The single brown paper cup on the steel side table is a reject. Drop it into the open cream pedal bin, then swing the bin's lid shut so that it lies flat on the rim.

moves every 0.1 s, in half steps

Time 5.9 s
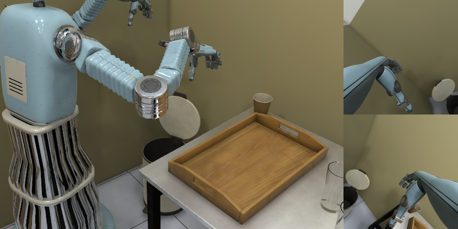C533 R532670584500600500557500582108t516523626i525655627m507655627r489656622l472656603e490642483 L468650673500600500443500418108t516477626i525345627m506345627r489344622l472344603e394657657

Rt500501500i500499500m500499500r500499500l500499501
R508502500500502500500r500497500l500498502 L507502503500502500500
R525506501502506498500t500506502i500495502m500497501r500497500 L518508507500504500500
R549510500503512495500t500502500i500498500m500499500 L535518511500506500500
R571516499505516495500t500506501i500496501m500498500r500499500 L550524516500508500500
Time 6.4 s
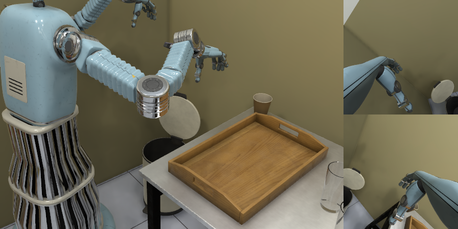C533 R540672584502600501563498578108t516527627i525652628m507653628r489653622l472654605e491642484 L473653675500600500440499420108t516477626i525345627m506345627r489344622l472344603e395657657

R588520502505520495500t500508501i500494502m500497501 L561528518500510500500
R597524502507524492500t500498499i500501499m500500499 L565530519500512498500
R600524501507526492500t500496499i500502499m500500499 L568532521502512498500
R602524499507526492500i500503498 L568532521502512498500
R602526501506524491500e521532543 L568530521502512498500
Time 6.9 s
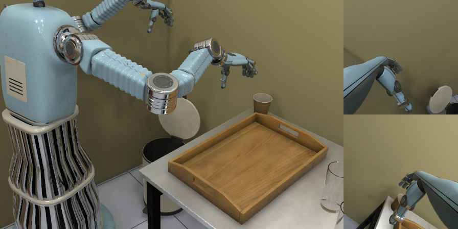C533 R567678585508600506578490562108t516526627i525651628m507652627r489652622l472654605e496644492 L492661681499600499431499427108t516477626i525345627m506345627r489344622l472344603e401656653

R600528501506522491500e520540549 L566530523502512498500
R597528502507520492500e519538551 L566530521502512498500
R588526502505518493500 L563530517502512498500e523470495
R570524502503514493500 L552524516502510498500e518468498
R547518502503510495500 L536516515500506498500
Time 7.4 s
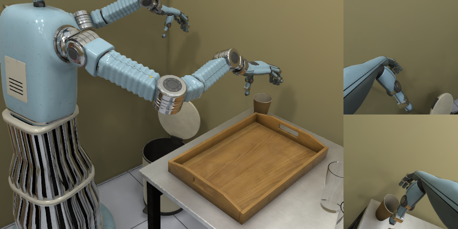C533 R591686585514599508586484548108t516526627i525651627m507652627r489652622l472654605e502652505 L508669686499600500424499435108t516477626i525345627m506345627r489344622l472344603e408649651

R527510501 L520508506
L508502500
L500498500502500498500
hold
hold
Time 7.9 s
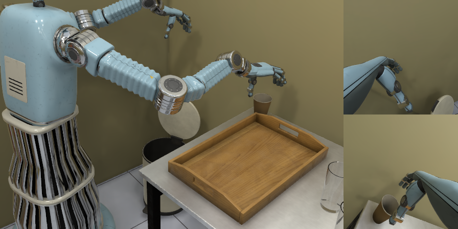C533 R593687585515599508587483547108t516526627i525651627m507652627r489652622l472654605e503654508 L510670686500600500424500435108t516477626i525345627m506345627r489344622l472344603e410648650

L500500500
R500502500t500504499i500495500m500494500r500495500l501497501
R500512500l501496501
R498526500500502500500t500504501i500495500m500494501r500495500l500494501
R498540498t500503502i500495500m500494500r500495500l500495500
R498546498t500505500i500495500m500495500r500495500l500496500
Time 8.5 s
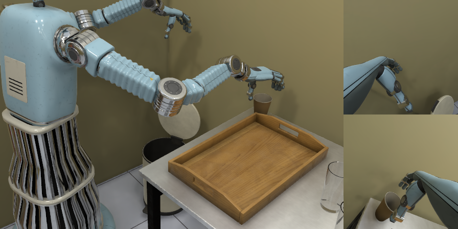C533 R593692585515599508587483546097t516531627i525645627m506644627r489646622l473647607e502657508 L510670686500600500424500435108t516477626i525345627m506345627r489344622l472344603e410648650

R498546500t500505499i500495500m500495500r500495500l500496499
R498546498i500495500m500495500r500495500l500496499
R498540498i500495500m500495500r500495500l500496500
R500530498t500504499i500495500m500495500r500495500l500495500
R500514500t500503500i500495500m500495500r500495500l500495500
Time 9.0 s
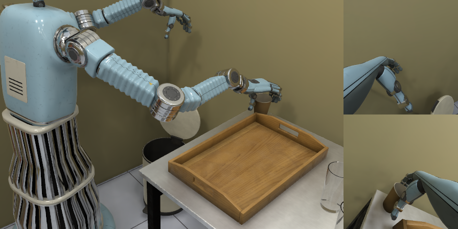C533 R593704584515599508587483546083t516537627i525637627m506636627r489638622l473640606e500662510 L510670686500600500424500435108t516477626i525345627m506345627r489344622l472344603e410648650

Rt500505500i500495500m500495500r500495500l500495500e495512503
Rt500505500i500495500m500495500r500495500l500495500
Rt500505500i500495500m500495500r500495500l500495500
Rt500499500i500495500m500495500r500495500l500496500
Rt500501500i500499500m500499500r500494500l500496500
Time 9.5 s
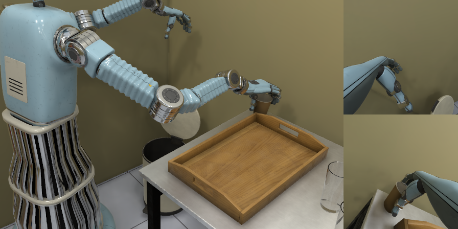C533 R593704585515598508587483546070t517543628i525630627m506630627r489630622l473631606e499663510 L510670686500600500424500435108t516477626i525345627m506345627r489344622l472344603e410648650

Rt500503500i500499500r500496500
Rm500501500
Rt499504500i500498500m500499500r500498500l500499500
Ri500496500m500497500l500498500
Rr500498500
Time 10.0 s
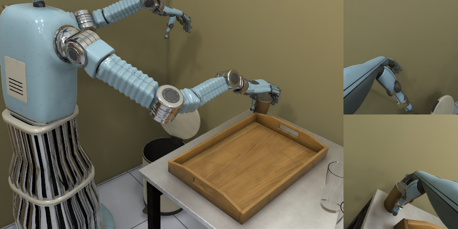C533 R593704585515599508587483546068t516546628i525630627m506630627r489625622l473628606e499663510 L510670686500600500424500435108t516477626i525345627m506345627r489344622l472344603e410648650

R498496500t500502500
R496482501
R493464504
R486446509
R475440517500498500500
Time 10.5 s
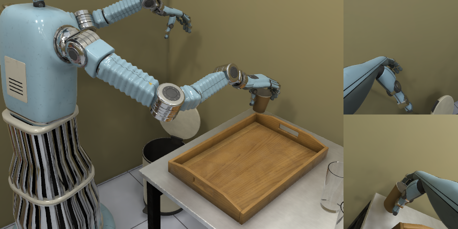C533 R591697586515598508587483546066t516547628i525629627m506629627r489624622l473627606e500660509 L510670686500600500424500435108t516477626i525345627m506345627r489344622l472344603e410648650

R456448532496494503500
R438466544495490505500t501502500i500496500m500497500r500499500l500498500
R426486554495488507500e503498505
R419504560493486508500e501510514
R419520560491486508500e502516520
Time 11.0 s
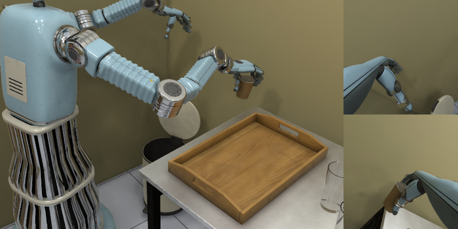C533 R574690598511599505583488554064t517547628i525628627m506628627r489623622l473625606e501658509 L510670686500600500424500435108t516477626i525345627m506345627r489344622l472344603e410648650

R420532558491486508500e501520522
R424546555493484508500e497524525
R427552552493484508500e496528527
R431560549493486508500e492534530
R435566548493486508500e490536533
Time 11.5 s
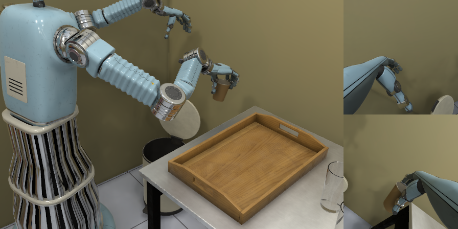C533 R555702612504600499576497565063t517548628i525627627m506627627r489623622l473625606e501666517 L510670686500600500424500435108t516477626i525345627m506345627r489344622l472344603e410648650

R436566546493486508500e489534533
R436566546493486508500t500503501i499496501m500498500r500498500l500499500e487534535
R436566546493486508500e485534536
R435568548495486507500
R434568546495486507500
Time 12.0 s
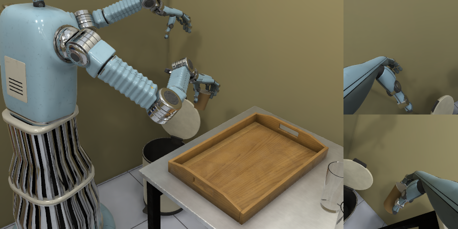C533 R537721625498600492567507574061t517549629i524626628m506627627r489622622l473624606e497675527 L510670686500600500424500435108t516477626i525345627m506345627r489344622l472344603e410648650

R434566546493486508500
R436566546493488506500
R436566546493488506500e473532548
R434568546493486508500e475528548
R436568546495486507500e488512550
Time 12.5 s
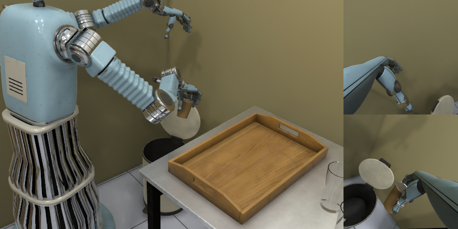C533 R517742639492598484555518582061t517549629i524626628m506626627r489621622l473624606e491683540 L510670686500600500424500435108t516477626i525345627m506345627r489344622l472344603e410648650

R438568546495486505500
R440570543493486506500e486504558
R441576541493486508500e483502563
R449578537493486508500e481498565
R458576531495488507500e481496565
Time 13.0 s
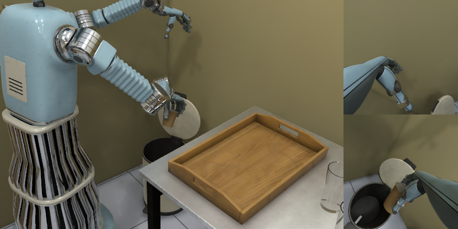C533 R501763651489596476541527587060t517549629i524626628m506626627r489621622l473624606e487684557 L510670686500600500424500435108t516477626i525345627m506345627r489344622l472344603e410648650

R470570523495490505500e482492561
R484556512496492503500e484494548
R495538505498494502500e488496531
R500518500e495498515
hold
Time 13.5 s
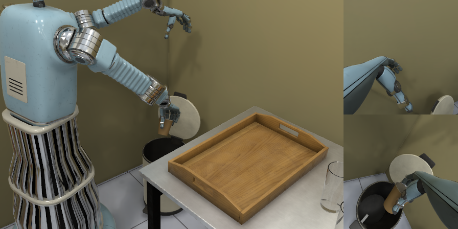C533 R497776654487595472534531589060t517549629i524626628m506626627r489621622l473624606e483682569 L510670686500600500424500435108t516477626i525345627m506345627r489344622l472344603e410648650

hold
hold
hold
R500504500 L500498500
R498510500e509500504 L500496500e501504504
R498516500e515504505 Le502510508
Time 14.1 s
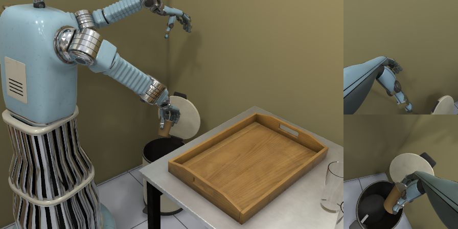C533 R496778654487595472534531589060t517549629i524626628m506626627r489621622l473624606e484682570 L510670686500600500424500435108t516477626i525345627m506345627r489344622l472344603e410648650

R500520498t499501499i501498500e515512503 Le502514510
R500524498e515518503 Le504516511
R498528500e515524503 L498496498e507518513
R500532500e517528503 Le507522513
R500536500e519532502 Le509522514
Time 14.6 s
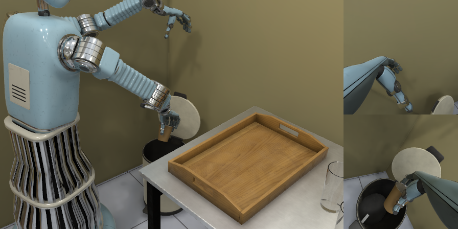C533 R496785654487595472535531589061t516549628i525626628m506626627r489621622l473624606e488688570 L510670686500600500424500435108t516477626i525345627m506345627r489344622l472344603e412653653

R500538500e519536502 Le510522516
R500540500e519536502 Le511524514
R500540500e517538503 L500496498e513522514
R500540498498500500500e517538503 Le511522514
R500540500e517538503 Le511522514
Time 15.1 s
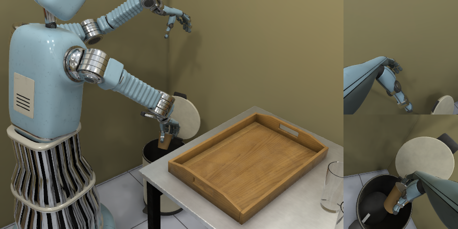C533 R496798654487595471535531588061t516549628i525626628m506626627r489621622l473624606e493699571 L510670686500600500424500435108t516477626i525345627m506345627r489344622l472344603e415660657

R500538500e519538502 L500498500e513522514
R500536500e520538500 Le513522514
R500532500e516534501 Le513520512
R500528500e515528501 L498500500e510516510
R500524502e511524502 Le508512509
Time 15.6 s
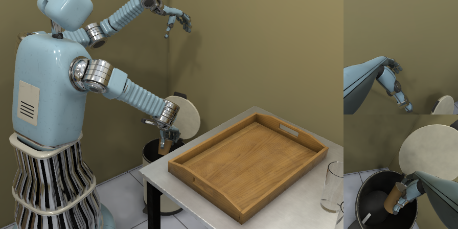C533 R496807654487595471534531588061t516549628i525626628m506626627r489621622l473624606e497708571 L510670686500600500424500435108t516477626i525345627m506345627r489344622l472344603e418666661

R498522500e511520502 L500502500e508512507
R500516500502500500500t501502501i499498500e509514502 Le505510505
R500508500e506508501
R500502502t501502500i499497500m500498500r500499500l500499500e505502503
hold
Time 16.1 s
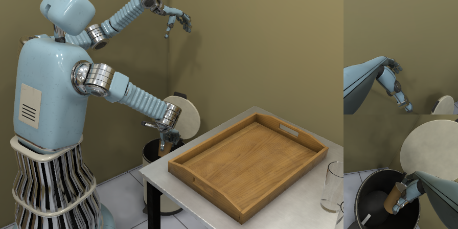C533 R497810654487595472535531589060t517549628i524626628m506626627r489621622l473624606e500712572 L510670686500600500424500435108t516477626i525345627m506345627r489344622l472344603e420668662

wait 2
Ri500498500m500499500
Rt500501500i500499500
Rt500498500i500501500m500501500r500502500l500501500
Rt500496500i500504500m500504500r500504500l500504500
Rt500494500i500507500m500507500r500507500l500507500
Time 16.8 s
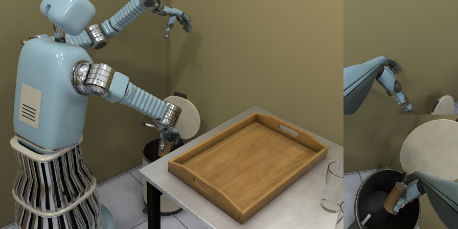C533 R497810654487595472534531589064t517547628i525627628m506627628r489622622l473625606e500712572 L510670686500600500424500435108t516477626i525345627m506345627r489344622l472344603e420668662

Rt500487499i500514500m500514500r500516499l500519500
Rt500491499i500511500r500515500
Rt500495499r500512500
Rm500501500
hold
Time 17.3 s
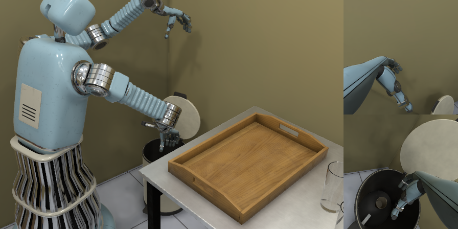C533 R497810654487595472534531589087t517537627i525641628m506641628r489641622l472644606e500712572 L510670686500600500424500435108t516477626i525345627m506345627r489344622l472344603e420668662

hold
hold
R511488496500502500500t500495500i500507499m500508499r500508500l500507500 L500516498t500495500i500505500m500505500r500505500l500503502
R522476489498504500500t500487500i500515499m500515499r500515500l499515494 L502534498500496500500
R537464482496506501500t500486500l500510497 L504556499500492500500t500495500i500505500m500505500r500505500l500503502
